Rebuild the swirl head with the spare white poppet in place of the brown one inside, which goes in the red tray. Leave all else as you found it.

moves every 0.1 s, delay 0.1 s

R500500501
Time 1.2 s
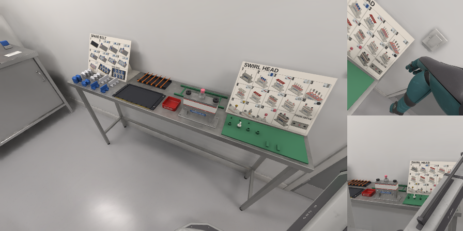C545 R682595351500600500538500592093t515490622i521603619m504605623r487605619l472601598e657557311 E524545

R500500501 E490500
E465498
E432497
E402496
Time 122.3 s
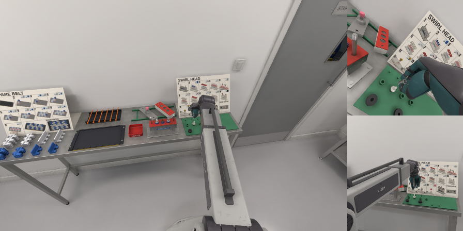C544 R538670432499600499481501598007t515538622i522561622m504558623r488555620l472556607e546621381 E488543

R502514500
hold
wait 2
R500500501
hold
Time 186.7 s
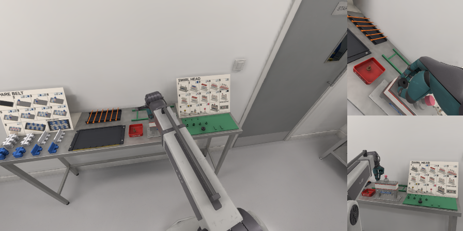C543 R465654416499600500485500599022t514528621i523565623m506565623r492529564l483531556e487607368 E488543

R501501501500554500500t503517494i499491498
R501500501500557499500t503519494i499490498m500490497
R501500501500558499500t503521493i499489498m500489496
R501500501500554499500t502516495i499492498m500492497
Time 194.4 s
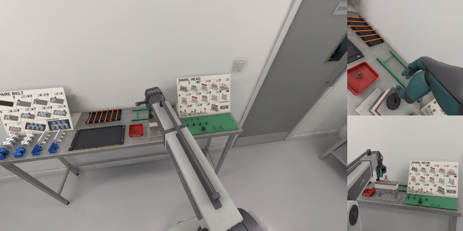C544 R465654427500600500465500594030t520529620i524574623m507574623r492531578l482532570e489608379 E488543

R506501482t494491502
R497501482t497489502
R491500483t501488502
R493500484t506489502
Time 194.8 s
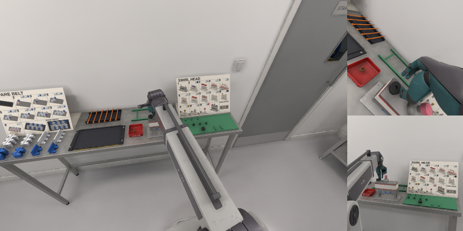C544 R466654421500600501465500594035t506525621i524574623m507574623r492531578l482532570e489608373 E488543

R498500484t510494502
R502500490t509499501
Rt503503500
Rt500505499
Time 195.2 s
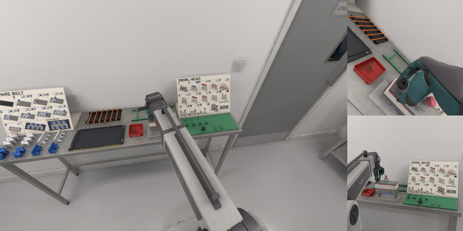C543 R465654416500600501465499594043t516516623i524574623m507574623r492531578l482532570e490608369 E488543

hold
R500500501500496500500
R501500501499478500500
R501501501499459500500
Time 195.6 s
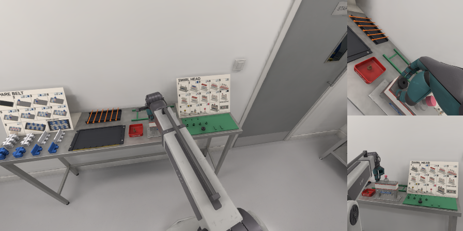C543 R465654416500600500460500592039t515520622i524574623m507574623r492531578l482532570e492608371 E488543

R502501501500448500500
R501500501500445501500
R501500501499445501500
R501500502499449501500t500501500i500499500m500499500
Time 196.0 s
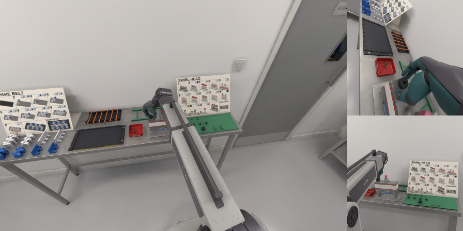C543 R465654416501600500409500542039t515521622i524574623m507574623r492531578l482532570e500608387 E488543

R501500502499466501500t500504500i500496500m500496500
Ri500496500
Rt500504500i500496500m500496500
Rt500504500i500496500m500496500
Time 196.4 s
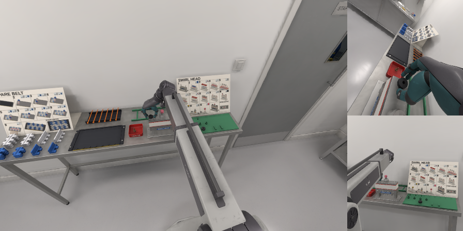C544 R465654416500600500400500504032t515524622i524570623m507571622r492531578l482532570e501608395 E488543

Rt500504500i500496500m500496500
Rt500501500i500496500m500496500
Rt500499500i500496500m500496500
Ri500495500m500496500
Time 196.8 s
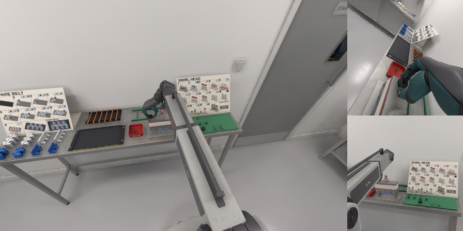C543 R465654416500600500400500504025t515526622i524566623m507566623r492531578l482532570e501608395 E488543

Rt500504499i500498500m500499500
Rt501514497i499496499m500496499r500500497l501500498
Rt502521494i498492498m499493497r500499496l502499496
R501500500500503500500t502522493i498490497m499491496r500499496
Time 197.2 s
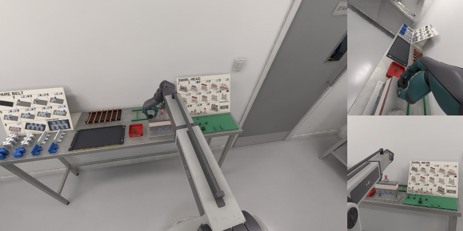C543 R465654416500600500400500504023t516527622i524564623m507565623r492531577l482532569e501608395 E488543

R501500500500523500500t501514495i499493498m499494497r500499496l502499496
R501500501500546500500r500499496l502499496
R501500501500558500500t501514495i499493498m500493497r500499496l501499496
R500500501501560500500t501516495i499491498m500492497r500499496l501499496
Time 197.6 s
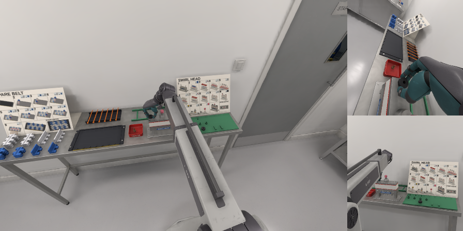C543 R466655416500600499411501545022t515528621i524565623m506565622r492530572l484530563e499608382 E488543

R500499500501560500500t502518494i498490498m500490497r500499496
R500499500501560499500t502519493m500490496r500499496l501500498
R500499501501560499500t503518494r500499496
R500499501501560499500i499489497r500500496l500501499
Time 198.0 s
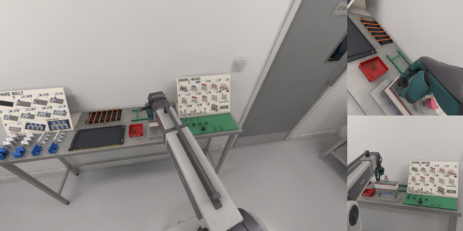C543 R465655416500600499476501597021t514529621i523564623m506566623r492528568l484529560e485608368 E488543

R500500501501560499500
R500500501500560499500
R500500501500560499500r499500497l500501499
R500500501500561499500
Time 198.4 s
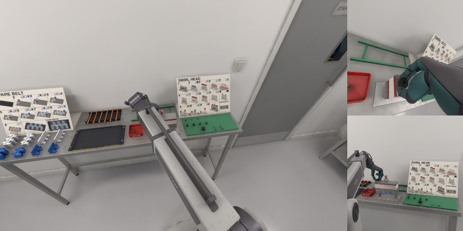C543 R465655416499600500558501582021t514529621i524564623m507565622r492528566l483530558e465608373 E488543

R500500501499561499500
R501500501499557499500t503514495i498493498m499492497
R500500501499537499500t501505499i499498500m500497499r501500500
R500499501498515499500t500499500i500501500m500501500r500500501
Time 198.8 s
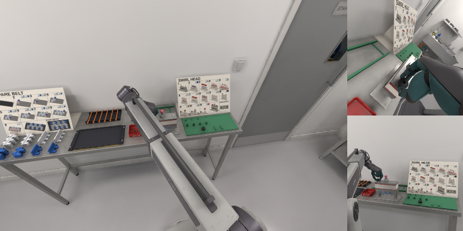C544 R466655416499600501599500514022t514528621i524564623m506566622r492528564l483531557e453608389 E488543

hold
R501500501499500500500t500499500
Rt500499500i500501500m500500499
Rt500497500i500503500m500502500
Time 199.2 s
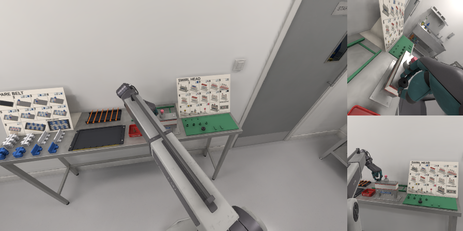C543 R465655416500600500600500509025t514527622i524566623m507568623r492528566l483531557e453608390 E488543

Rt501494500i500508500m500507500r500500503l500500502
Rt501495500r500501506l500499506
Rm500504500l500499508
Ri499501500r500500505l499501506
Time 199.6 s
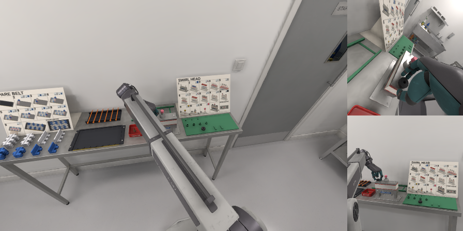C543 R465655416500600500600500509038t515521622i524574623m507574623r492529571l483530562e453608390 E488543

Rr499501503l500501505
Rr499501503
Rr500501503l500501502
Rr500501503l500501502
R501500500500497500500r500501502l500501502
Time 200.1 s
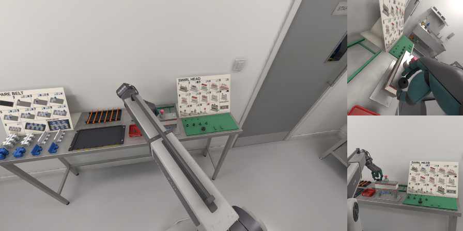C543 R465655416500600500600500509038t515521622i524574623m507574623r492530576l482532567e453608390 E488543

R502500500500480500500l500501503
R502500500500461500500
R502499499500451500500
R501499499500448500500
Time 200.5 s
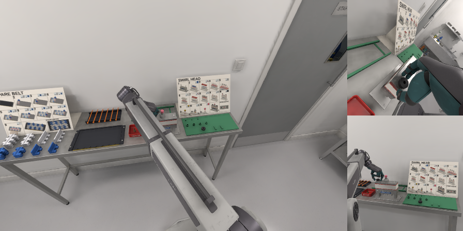C543 R466655416500600499586500551038t515521622i523574623m507574623r491531578l482532570e459608379 E488543

R501499500500448501500
R502500500501448501500
R502500500501448501500
R501499500501452501500t500501500i500499500m500499500
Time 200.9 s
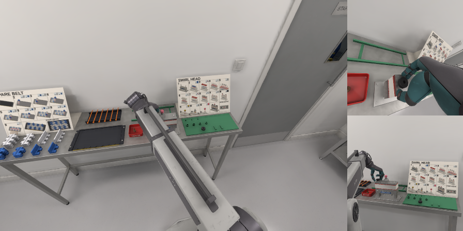C543 R466655416500600499528501596038t515521622i523574623m507574623r491531578l482532570e475608368 E488543

R501498501501469501500t500504500i500496500m500496500
Ri500496500m500496500
R501500501501498501500t500504500i500496500m500496500
Rt500503500i500496500m500496500
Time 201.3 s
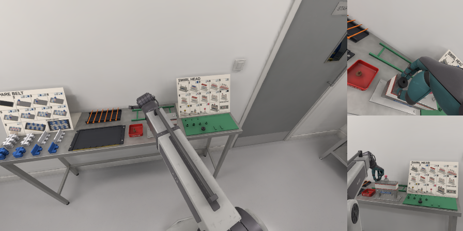C543 R466655416500600500501500600030t515525621i523569623m507570623r491531578l482532570e482608367 E488543

Rt500503500i500496500m500496500
Rt500503500i500495500m500496500
R501500501t500503500i500501500m500501500
Rt500504501i500501500
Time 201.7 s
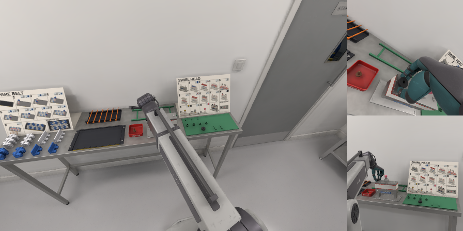C543 R466655416500600500501500600025t515528622i524567623m507568623r491531578l482532570e482608367 E488543

Rt501506499i499494499m499495499
Rt502520492i498486497m499487496r500499496l501499498
Rt504532484i497479494m499481492l501499496
R501500501500503500500t505535482i497479494m499481492r500499496l502499496
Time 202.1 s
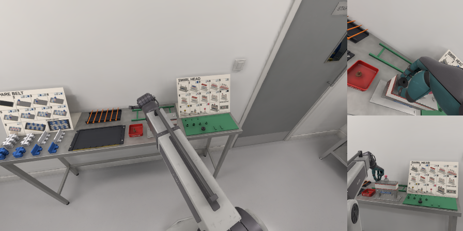C543 R466655416500600500501500600021t515530621i523565623m506566623r492530576l482532568e482608367 E488543

R501500501500516500500i497478494m499480492r500499496l502500496
R501500501499531500500t504535482r500499496l502500496
R501500501499539500500i498478493r500499496l501499496
R502500501500541500500r500499496l500499496
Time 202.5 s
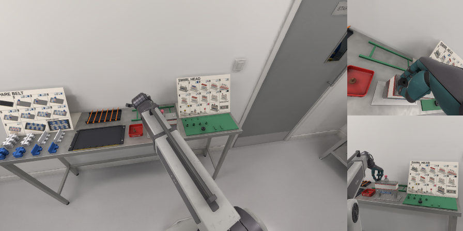C543 R466655416499600500537500593020t516530622i523564623m505565623r492529572l484531562e473608368 E488543

R501501501500541499500r500499496l500499497
R501501501499541499500i496480494r500499496l500500497
R501500501499541500500r500499496
R502501501499541500500
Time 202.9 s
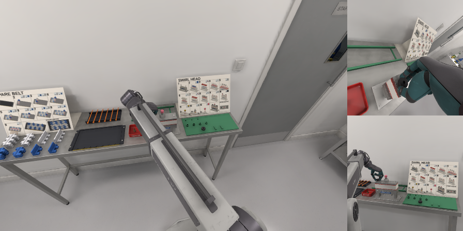C543 R466655416499600500582500557019t514530622i525563623m505565623r492528567l483530558e460608377 E488543

R502501501499541500500
R502501501499538500500t504528487i497485496m500487494r500500498
R502501501500524500500t501510497i499495499m500495498r500500499
R502500501499510500500t501500500i500501500m500501500r500500501
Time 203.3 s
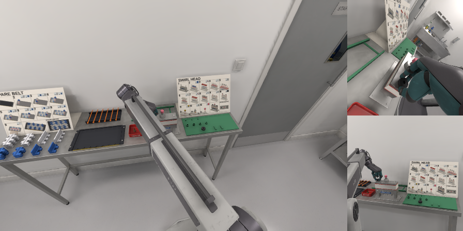C544 R466655416500600501599500510020t512529622i525563623m504565623r492528566l483530557e453608389 E488543

R501500500499502500500t502500500
R501501500t502500500i500502500m500501500
Rm500501500
Rt501498499i499503500m500503500
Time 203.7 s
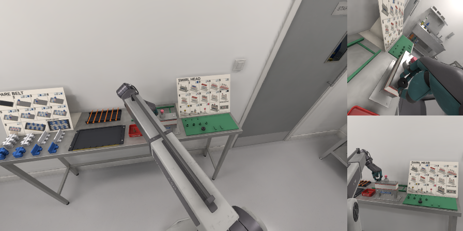C543 R466655416500600500600500508024t513527622i526566623m505566623r492528567l483530558e453608390 E488543

Rt502495499i499507500m500506500r500501502l500500502
Rt502492500i498510500m501509500r500502505l500500505
Rt501495500i499506500r500501505l499501510
Rm501503500
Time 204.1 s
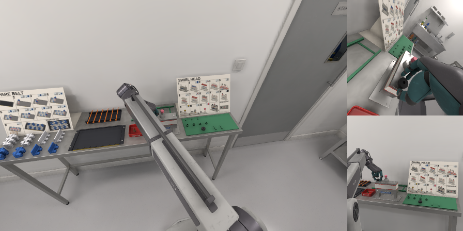C543 R466655416500600500600500508040t515520622i524575623m505575623r492529572l483530563e453608390 E488543

Rt500501500m501499500r499501503
Rr499501503
Rl500501502
Rr500501502l500501502
Rr500501502l500501502
Rl501501502
R501498501t500498500i500501500m500502500
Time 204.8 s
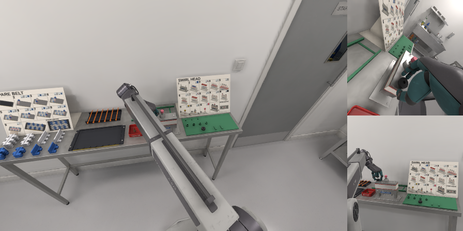C543 R466655416500600500600500508038t515521622i524575623m506574623r491531578l482532570e453608390 E488543

R501491501t500497500i500502500m500503500
R502482500500499500500l500500501
R508473499500494500500
R515469497500488500500i500501500
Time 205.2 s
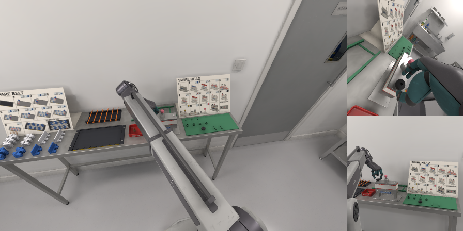C544 R467648416500600500599500512043t515519622i524576623m506577623r491531578l482532570e454602389 E488543

R526473495500478500500
R535480492500470500500
R542486492500466500500
R546491495501465500500
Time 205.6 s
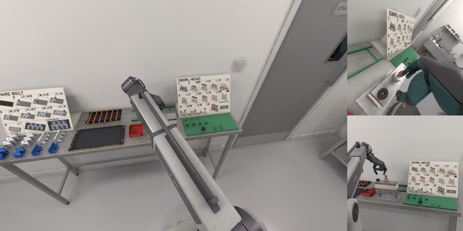C543 R480639413500600499588501548044t515518622i524577623m506577623r491531578l482532570e471595376 E488543

R551498501501464500500
R555502505501464500500
R557505507500465500500
R558507507501465500500
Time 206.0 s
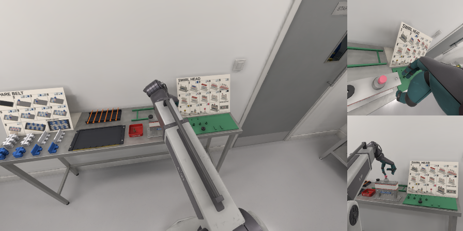C543 R501639415500600499552501585044t515518622i524577623m506577623r491531578l482532570e499595367 E488543

R559512508501466500500
R559518508501467500500
R557525508500471500500
R555531507500474500500
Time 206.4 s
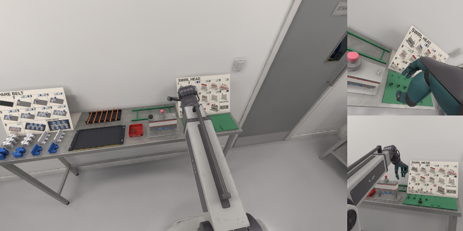C543 R524646418500600500508500600044t515518622i524577623m506577623r491531578l482532570e529601366 E488543

R551536507501478500500
R548540507501481500500
R546542506500483500500
R543542505500484500500
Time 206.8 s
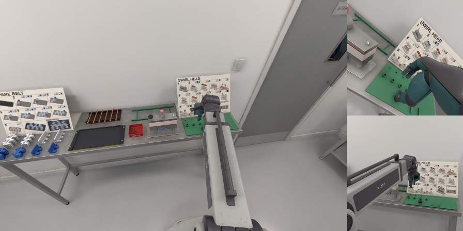C543 R544662421500600500478500598044t515518622i524577623m506577623r491531578l482532570e552614369 E488543

R533540504500488500500
R522537503500492500500
R511531502
R504523501
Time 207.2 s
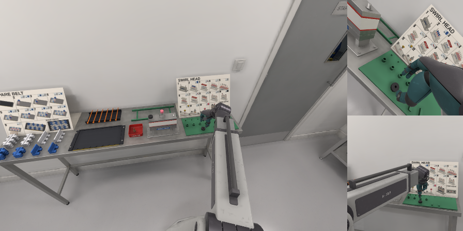C543 R555677422499600500465500594044t515518622i524577623m506577623r491531578l482532570e563627372 E488543

R501513500500500499500
hold
hold
hold
hold
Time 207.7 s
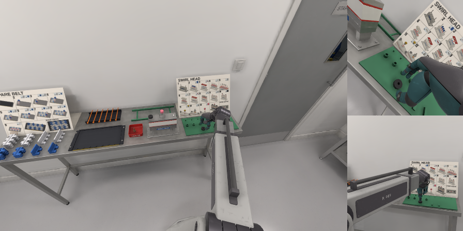C543 R555681422500600500465500594044t515518622i524577623m506577623r491531578l482532570e563630372 E488543

R499507503i500499500m500499500
R498513504t500501501i500497500m500498500
R498515504t500502500i500498500
R498514503t501510499i499495500m500495499r500500498l501500499
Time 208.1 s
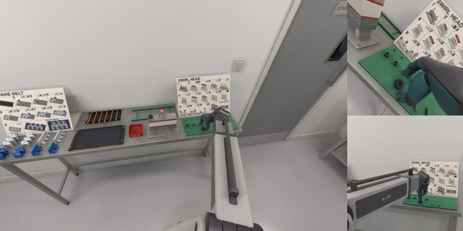C543 R554685423500600500465500594041t515519622i524575623m506575623r491531578l482532570e563633373 E488543

R499513502t500502500i500499500m500499500r500500499l501500500
R500510502
R500506501
hold
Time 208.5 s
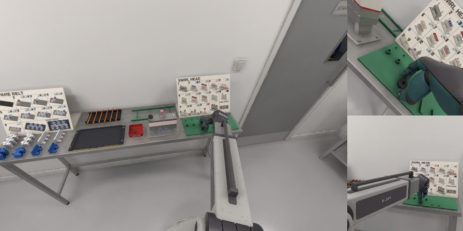C543 R554689423500600500465500594037t515522622i524574623m506574623r491531578l482532570e563636374 E488543

hold
Rt500501500i500497500m500498500
Rt500505500i500493500m500495500
Rm500495500
Rt500505500i500493500m500495500
